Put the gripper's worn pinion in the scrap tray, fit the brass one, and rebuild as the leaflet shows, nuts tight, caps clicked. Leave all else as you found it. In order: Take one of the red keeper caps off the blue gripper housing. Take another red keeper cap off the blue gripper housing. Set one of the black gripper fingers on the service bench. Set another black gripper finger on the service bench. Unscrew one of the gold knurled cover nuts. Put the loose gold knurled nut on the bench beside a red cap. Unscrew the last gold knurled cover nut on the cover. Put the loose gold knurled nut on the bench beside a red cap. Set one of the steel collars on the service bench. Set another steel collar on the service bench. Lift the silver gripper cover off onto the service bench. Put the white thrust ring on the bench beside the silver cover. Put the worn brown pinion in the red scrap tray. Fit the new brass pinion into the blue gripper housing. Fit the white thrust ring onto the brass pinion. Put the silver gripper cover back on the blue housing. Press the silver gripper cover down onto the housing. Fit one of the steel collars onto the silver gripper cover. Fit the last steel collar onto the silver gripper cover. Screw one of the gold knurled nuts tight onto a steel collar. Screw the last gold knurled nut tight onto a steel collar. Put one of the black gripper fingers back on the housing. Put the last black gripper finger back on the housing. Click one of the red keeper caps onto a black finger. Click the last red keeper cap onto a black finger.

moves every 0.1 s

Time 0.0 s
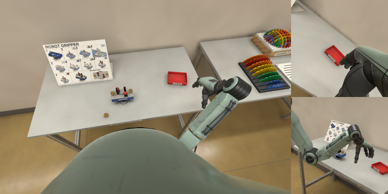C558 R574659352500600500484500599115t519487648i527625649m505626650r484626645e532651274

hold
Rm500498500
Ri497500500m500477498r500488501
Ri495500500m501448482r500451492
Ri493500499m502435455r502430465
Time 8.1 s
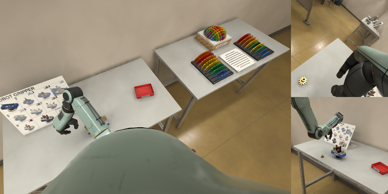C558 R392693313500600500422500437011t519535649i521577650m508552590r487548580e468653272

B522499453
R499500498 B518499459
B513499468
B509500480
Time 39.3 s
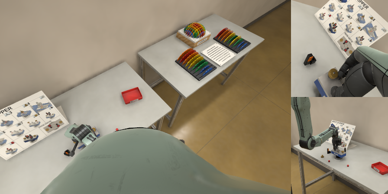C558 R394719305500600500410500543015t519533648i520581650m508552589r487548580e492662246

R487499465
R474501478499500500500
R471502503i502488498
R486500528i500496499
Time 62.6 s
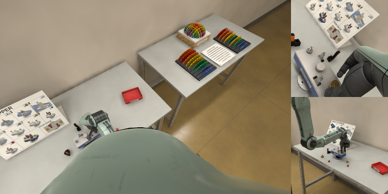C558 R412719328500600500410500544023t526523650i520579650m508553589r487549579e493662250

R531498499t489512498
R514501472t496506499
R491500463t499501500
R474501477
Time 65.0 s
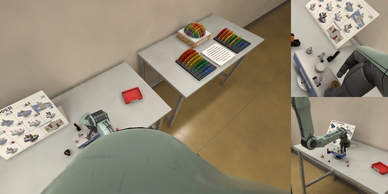C558 R411719328501600500410501544026t527520650i520579650m508553589r487549579e492662251

R504498516t490513499
Rt495513498
Rt498504499
Rt499500500
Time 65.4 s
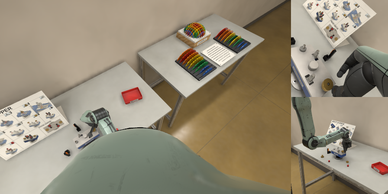C558 R411719330500600500410500543012t518535648i520579650m508553589r487549579e491661252

hold
hold
R501500499t501499500
hold
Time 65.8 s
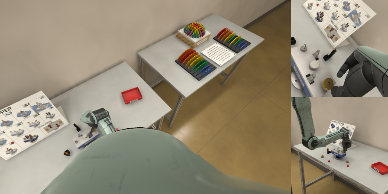C558 R411719329500600500410500543014t519533649i520579650m508553589r487549579e491661251

hold
hold
hold
R517499492
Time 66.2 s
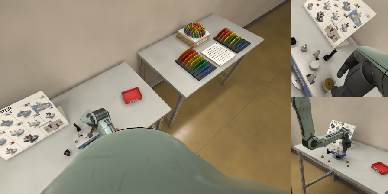C558 R411718329500600500410500543014t519533648i520580650m508553589r487549579e491661251

R529499482
R514500469
R491500463
R475502477i501492499
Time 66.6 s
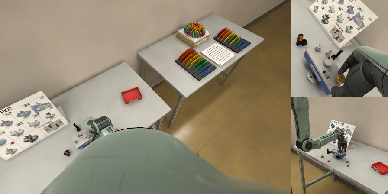C558 R414718317500600500410500544017t519533648i520585651m508553589r487549579e498662242

R471502504i502487498
R486500529i500496499
R509500538i500499500
R526499522i500501501
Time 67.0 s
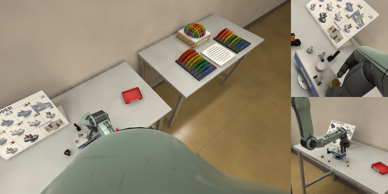C558 R412718328500600500410500544022t524525650i520579650m508553589r487549579e493662250

R530498498t490511499
R514500472t497505499
R491499462t500501500
R474501476
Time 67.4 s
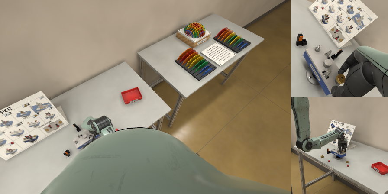C558 R414718317500600500410500544016t519533649i520585651m508553589r487549579e498662242

R471502503i502487498
R486500529i500496499
R509500539i500500499
R527499522
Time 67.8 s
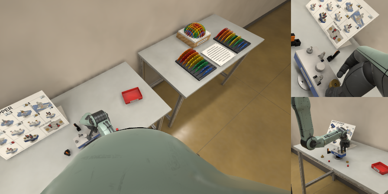C558 R412718327500600500410500544022t524525650i521579650m508553589r487549579e493662250

R530498498t489511498
R513501471i500501501
R491500462t499501500
R474501477t501499500i501493499
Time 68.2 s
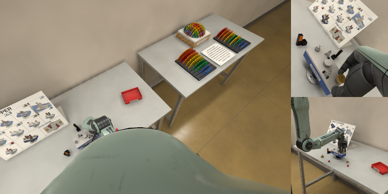C558 R414718317500600500410500544017t518533649i520586651m508553589r487549579e498662242

R471501503i502487498
R486500529i500496499
R509501538i500499500
R527499522i499501500
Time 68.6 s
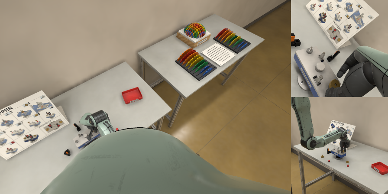C558 R412718327500600500410500544022t524525650i521579650m508553589r487549579e493662250

R531498498t489511498
R514501471t497505499
R491500462
R473501476t501500500i501493499
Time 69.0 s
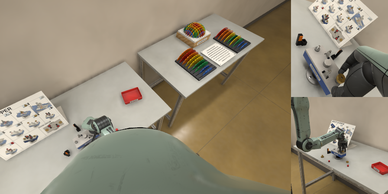C558 R414718317500600500410500544017t519533648i519586651m508553589r487549579e498662242

R470501503i502487499
R487499529i501496500
R510500538i500499500
R527500522t494503500i500501500
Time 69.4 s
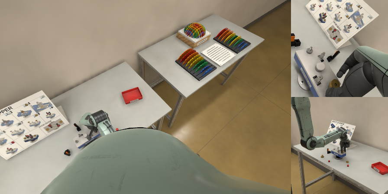C558 R412718327500600500410500544021t524525649i521579650m508553589r487549579e493662250

R530498498t489511499
R513500471
R491500462t500501500
R474502477i501493499
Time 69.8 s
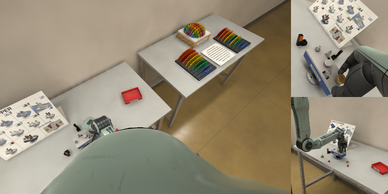C558 R414718317500600500410500544016t519533649i520584651m508553589r487549579e498662242

R471502504t501499500i501488498
R487500529i500497499
R509500538i500499500
R527499522i500501500
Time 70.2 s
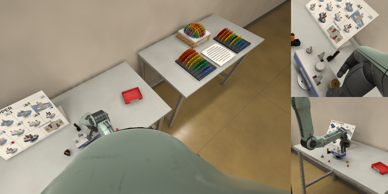C558 R412718328500600500410500544021t522526650i520579650m508553589r487549579e493662250

R530498497t491512498
R514501471t498504499i500501500
R492500461t500501500
R481502474i501493499
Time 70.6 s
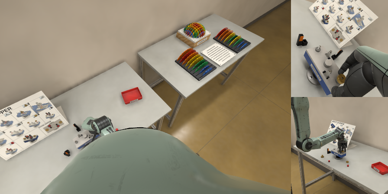C558 R414718317500600500410500544017t519533648i520585651m508553589r487549579e498662242

R482501498i501487499
R493498515i500496500
R505499519i500499500
R507499512i500501500
